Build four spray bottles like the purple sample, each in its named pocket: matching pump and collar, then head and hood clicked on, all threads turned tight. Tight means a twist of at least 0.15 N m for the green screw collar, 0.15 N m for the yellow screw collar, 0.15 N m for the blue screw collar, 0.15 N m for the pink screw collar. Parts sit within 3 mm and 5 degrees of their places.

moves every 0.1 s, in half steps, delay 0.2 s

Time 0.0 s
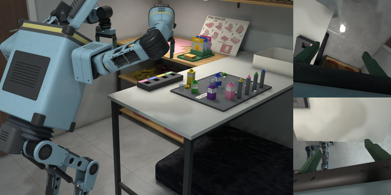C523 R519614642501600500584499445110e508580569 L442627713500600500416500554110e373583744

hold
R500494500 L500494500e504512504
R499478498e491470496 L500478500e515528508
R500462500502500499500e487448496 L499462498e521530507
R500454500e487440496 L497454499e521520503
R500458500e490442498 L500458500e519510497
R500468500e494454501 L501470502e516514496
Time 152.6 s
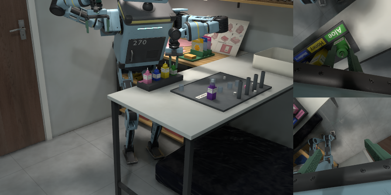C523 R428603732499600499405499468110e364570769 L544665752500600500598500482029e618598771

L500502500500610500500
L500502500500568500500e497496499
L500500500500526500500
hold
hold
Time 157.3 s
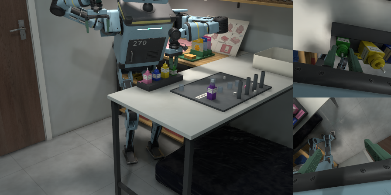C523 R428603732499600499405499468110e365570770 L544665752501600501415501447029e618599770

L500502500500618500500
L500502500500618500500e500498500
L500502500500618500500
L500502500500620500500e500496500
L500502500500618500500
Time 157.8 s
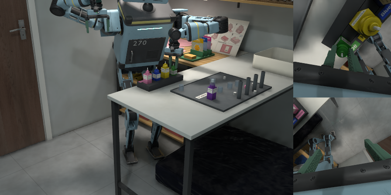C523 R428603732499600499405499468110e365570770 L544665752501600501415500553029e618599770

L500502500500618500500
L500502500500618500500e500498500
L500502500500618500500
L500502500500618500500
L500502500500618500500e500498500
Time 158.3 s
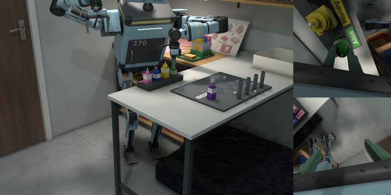C523 R428603732499600499405499468110e365570770 L544665752501600500510500599029e618599770

L500502500500618500500
L498502501500618500500e500494500
L500502500500618500500
L500502500500620500500
L500502500500618500500
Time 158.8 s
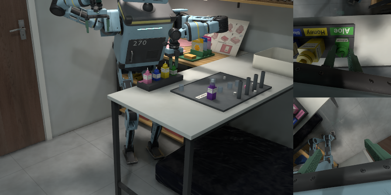C523 R428602732499600499405499468110e365570770 L544665752501600500594499535029e618598770

L500502500500618500500e500496500
L500502500500618500500
L500502500499618498500
L500502500499610498500e502498499
L500502500500570500500
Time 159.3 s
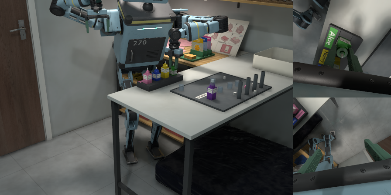C523 R428603732499600499405499468110e364570769 L544665752500600500573500432029e617598770

L500502500500524500500
hold
hold
L500500500500500500512
L500500500500492500500
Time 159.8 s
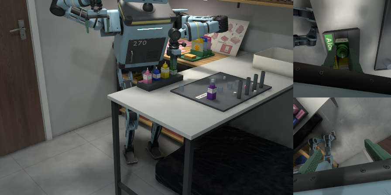C523 R428603732499600499405499468110e365570770 L544665752501600500538500408029e617598770

L500500500500450500500
L500500500500406500500e500496500
L502500499500386500500
L500498500500382500500
L500500500500380500500
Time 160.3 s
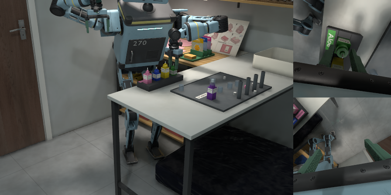C523 R428603732499600499405499468110e365570770 L544666752501600501576500435041e617598770

L500500500500382500500e500498500
L500500500498382501500
L500500500498382501500
L500500500500382500500e503500501
L500500500501382502500
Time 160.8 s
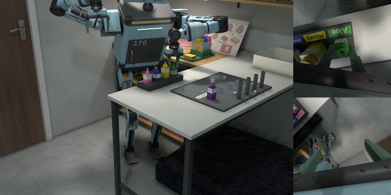C523 R428603732499600499405499468110e365570770 L544665752501600500591499540041e617598770

L500500500500382500500
L500500500500382500500e503500501
L500500500500382500500
L500500500500382500500e503498501
L500500500500382500500
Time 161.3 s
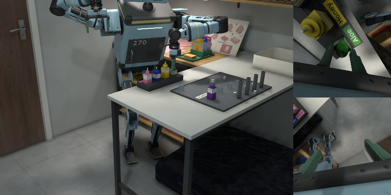C523 R428603732499600499405499468110e364570769 L544665752501600500505500600041e617599770

L498500501500382500500
L500500500498380501500e497498499
L500500500500382500500
L500498500500382500500
L500498500500380500500
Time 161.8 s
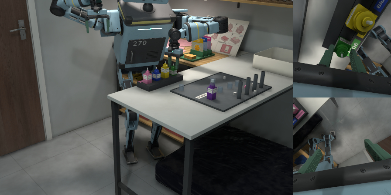C523 R428603732499600499405499468110e365570770 L544666752501600500412500548041e618599770

L500502500500382500500e500500500
L500502500500382500500
L500500500500382500500e500500500
L500500500500382500500
L500500500500382500500e503498501
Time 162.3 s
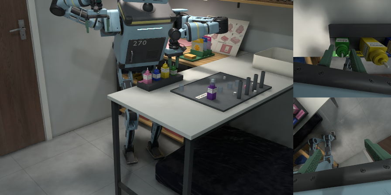C523 R428603732499600499405499468110e365570770 L544666752501600500418501443041e618599770

L500500500500390500483
L500500500500432500500
L500500500500474500500
hold
hold
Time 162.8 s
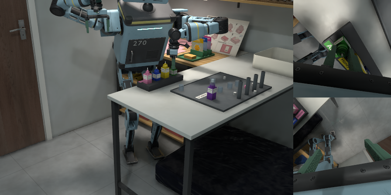C523 R428603732499600499405499468110e365570770 L544665752501600500490500400029e618600770

hold
L500502500500550500500
L500502500500598500500e500496500
L500502500500614500500
L500502500500616500500
L500502500500616500500e500496500
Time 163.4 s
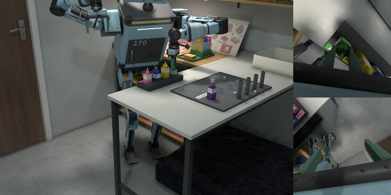C523 R428603732499600499405499468110e365570770 L544665752500600500457501410029e618600770

L500502500500616500500
L500502500500614500500
L500502500500616500500e500498500
L500502500500616500500
L500502500500616500500
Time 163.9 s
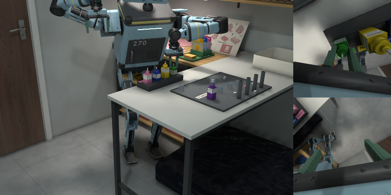C523 R428603732499600499405499468110e365570770 L544666752501600501400501497029e618600770

L500502500500614500500e500496500
L500502500500616500500
L500502500500616500500
L500502500500616500500e500498500
L500502500500614500500
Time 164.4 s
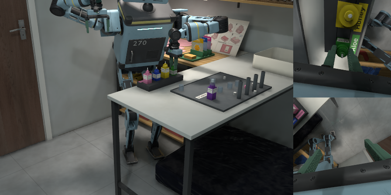C523 R428603732499600499405499468110e365570770 L544666752501600501450500587029e618599770

L500502500500616500500
L500502500500616500500e500498500
L500502500500616500500
L500502500500616500500
L500502500500616500500e500496500
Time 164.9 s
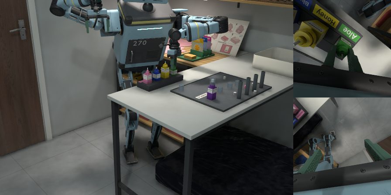C523 R428603732499600499405499468110e365570770 L544666752500600501554499584029e618598770

L500502500500616500500
L500502500500616500500
L500502500500616500500e500498500
L500502500500616500500
L500500500500616500500
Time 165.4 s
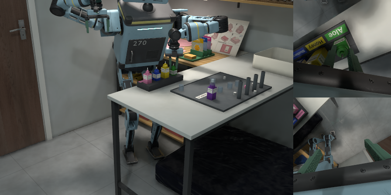C523 R428603732499600499405499468110e365570770 L544666752501600501600500491029e617598770

L500500500500610500500e500498500
L500500500500580500500
L500500500500546500500
L500500500500524500500
L500500500500512500500
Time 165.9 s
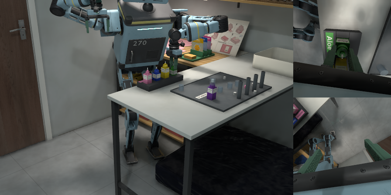C523 R428603732499600499405499468110e365570770 L544666752500600501549500413030e617597770

L500500500500506500500
hold
hold
L500500500500502500514
hold
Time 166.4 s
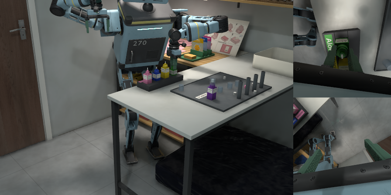C523 R428603732499600499405499468110e365570770 L544666752500600501539501408029e617598770

hold
hold
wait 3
L500496500
L500476500
L503454501500496500500
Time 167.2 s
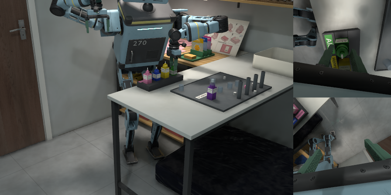C523 R428603732499600499405499468110e365570770 L544666752500600501538501408043e617598770

L517442494500476500500
L536444486500452500500e522462534
L558466478500426500500e532472546
L573492472500408500500
L580506469500398500500
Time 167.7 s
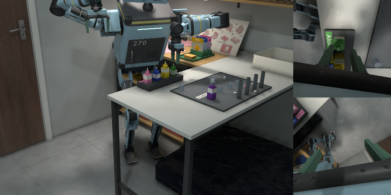C523 R428603732500600499405499468110e365570770 L548655751501600501555500416043e620591775

L580510469500396500500
L579512469500398500500e526506543
L580512469500396500500e522504540
L580512467500396500500e521506537
L578512468500398500500e513508527
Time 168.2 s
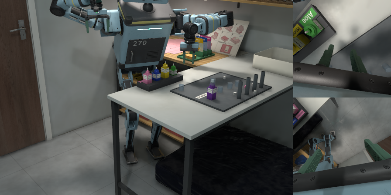C523 R428603732500600499405499468110e365570770 L569655743500600501600500494043e630592788

L580512469499396498500e513508525
L579512469499396498500e511508521
L579512469500398500500e508508516
L579514469500398500500e505508511
L579512469500398500500e504506507
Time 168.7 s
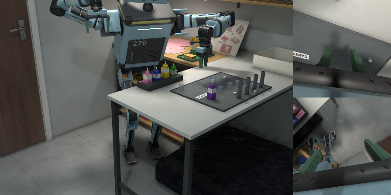C523 R428603732499600499405499468110e365570770 L591658734500600501560499580043e634594796

L579510469500398500500e503508501
L579510469499398498500e499506498
L578512468499398498500e498504492
L578514468499396498500e495506489
L578512468500396500500e493504481
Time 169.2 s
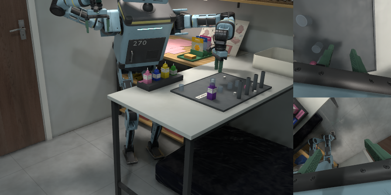C523 R428603732499600499405499468110e365570770 L612662726500600501467499595043e635596797

L579510469500396500500
L579512469499398498500
L579514469499398498500
L574516469499400498500
L569518472499408498500
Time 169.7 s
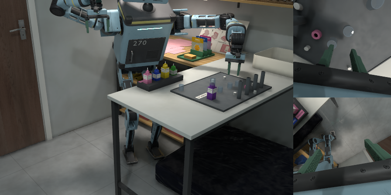C523 R428603732499600499405499468110e365570770 L634665717500600502403500525043e633598792

L560522477499420498500
L539528485500448500500
L521530489500472500500
L509518496499488498500
L502506499
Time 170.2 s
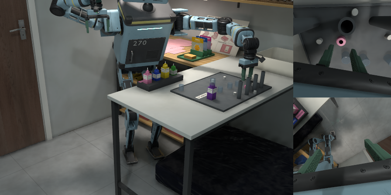C523 R428603732499600499405499468110e365570770 L651671711500600502413501450043e627603782

hold
hold
L500520500
L500538500
L500542500
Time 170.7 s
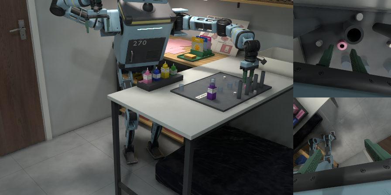C523 R428603732499600499405499468110e365570770 L652674710500600502416501445043e626605780

L500532500
L498522501
L500512500
hold
hold
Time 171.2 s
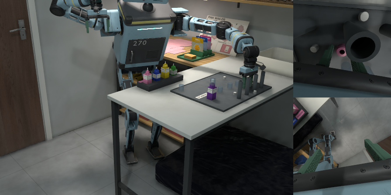C523 R428603732499600499405499468110e365570770 L652682710500600502416501446043e625609779

L500500500501500502481
hold
L500500500500500500500
hold
hold
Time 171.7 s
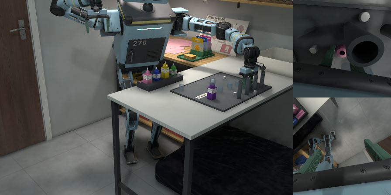C523 R428603732499600499405499468110e365570770 L652683710500600502416501446029e625610779

L500500500
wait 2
L498478501
L491454500500498500500
L465436502500494500500e515454521
L437434503500488500500
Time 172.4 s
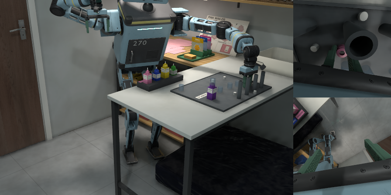C523 R428603732499600499405499468110e365570770 L652680710500600502416501445029e625609779

L411444502500482500500
L394460502501478502500
L386472504501476502500
L383478503501476502500
Re500500500 L381482504501476502500e490476489
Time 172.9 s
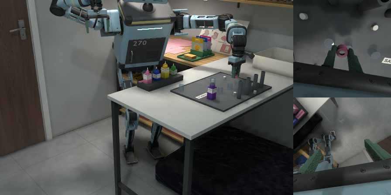C523 R428603732499600499405499468110e365570770 L630666711501600501425501433029e629598785

L381482504501476502500e484474481
L383482503500474500500
L381482504500474500500
L383482503501476502500
L383480503501476502500
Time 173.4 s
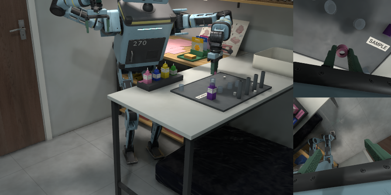C523 R428603732499600499405499468110e365570770 L598660712501600501443501418029e626592782

L383480503500476500500
L383482503500476500500e454476458
L381482504499476503500e445474454
L381482504501474502500
L384482505500476500500
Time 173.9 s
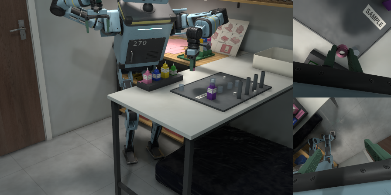C523 R428603732499600499405499468110e365570770 L566655712501600501463501407029e616586771

L382482506500476500500
L381480504498476501500
L383482503499476503500
L383482503501476502500
L386484504500476500500e406484469
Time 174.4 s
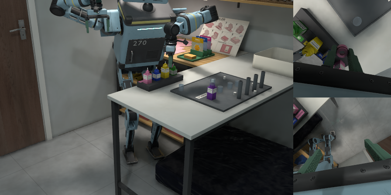C523 R428603732499600499405499468110e365570770 L534650713501600500485500401029e597581758

L393490505500478500500e410486476
L408498504498480501500
L436510501498486501500
L464518500501492502500
L487516500
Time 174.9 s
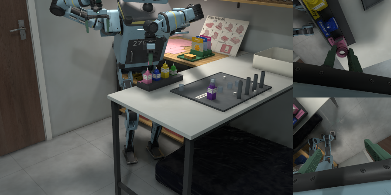C523 R428603732499600499405499468110e365570770 L506647714501600500505500400029e573578751

L497506499
hold
hold
L503516501
L504532500
L503536501
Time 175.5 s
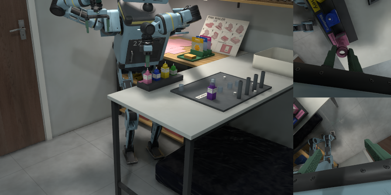C523 R428603732499600499405499468110e365570770 L503650714500600500508500400029e569580749

L502530499
L500522500
L500516500499508498500
L500510500499548498500
L500506500500592500500
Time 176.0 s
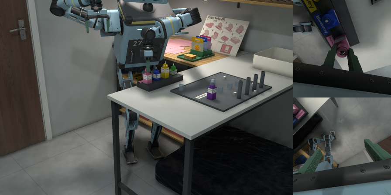C523 R428603732499600499405499468110e365570770 L503658714500600501508501400029e569583748

L500504500500614500500
L500504500502618499500
L500504500502618499500
L500506500500618500500
L501506502500618500500e504512498
